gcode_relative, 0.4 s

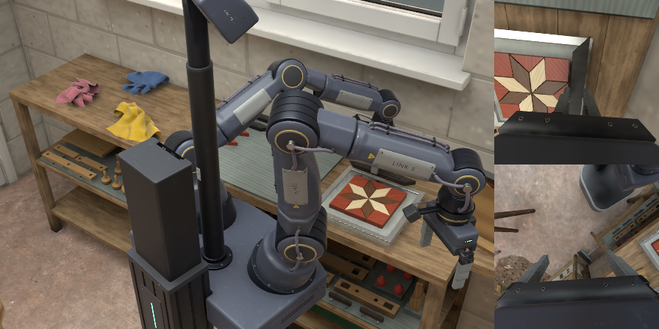R 180 -473 301, -1 0 -100, 44 90 0, 110. L 604 -22 72, -1 0 -100, 98 21 -1, 25. Base. Camera -657 -836 1174, 53 60 -60, 73 -68 -3

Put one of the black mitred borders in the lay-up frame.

T2 G91 G1 X0.3 Y-10.0 Z-5.7 A0.0 B0.0 C0.0 S17.0
